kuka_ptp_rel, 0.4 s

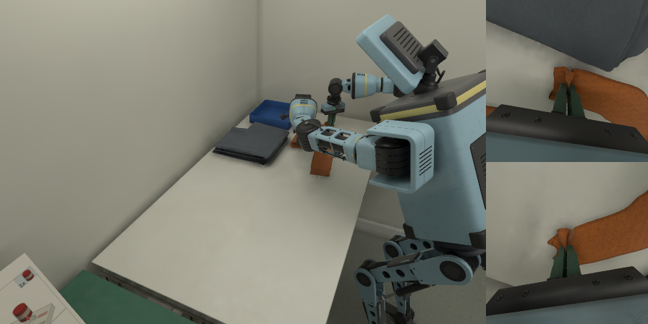R joints 113 30 -92 64 87 -83 -122, 639 -245 18, 0 0 -100, 39 92 0, 4. L joints 105 0 -74 50 68 -92 80, 625 15 19, 1 1 -100, 54 -84 0, 5. Torso joints 372. Base. Camera -305 1108 839, 65 -52 -55, -64 -77 -2

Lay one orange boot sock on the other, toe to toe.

R: PTP_REL {A1 3.51, A2 0.65, A3 2.09, A4 1.53, A5 1.52, A6 -5.42, A7 0.65}
R: GRIP(1.0)
L: PTP_REL {A1 3.08, A2 1.29, A3 2.48, A4 4.10, A5 1.24, A6 -5.22, A7 2.01}
L: GRIP(0.1)
